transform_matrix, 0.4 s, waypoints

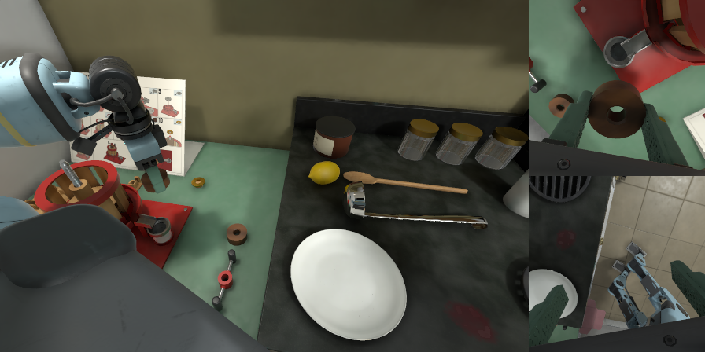R 349 -276 1226, 0 0 -100, -64 -76 -1, 110. L 356 456 998, 0 -1 -100, 38 92 -1, 52. Base. Head 33 43. Camera 156 45 1372, 61 40 -68, 54 -84 0
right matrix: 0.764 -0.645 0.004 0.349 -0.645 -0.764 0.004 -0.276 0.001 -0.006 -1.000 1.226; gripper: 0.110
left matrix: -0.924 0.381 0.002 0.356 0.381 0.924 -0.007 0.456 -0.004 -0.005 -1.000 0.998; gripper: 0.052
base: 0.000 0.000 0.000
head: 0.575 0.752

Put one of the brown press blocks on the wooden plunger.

right matrix: 0.764 -0.645 0.005 0.349 -0.645 -0.764 0.004 -0.276 0.001 -0.006 -1.000 1.226
left matrix: -0.924 0.381 -0.003 0.331 0.381 0.924 0.001 0.503 0.003 0.000 -1.000 1.080; gripper: 0.042
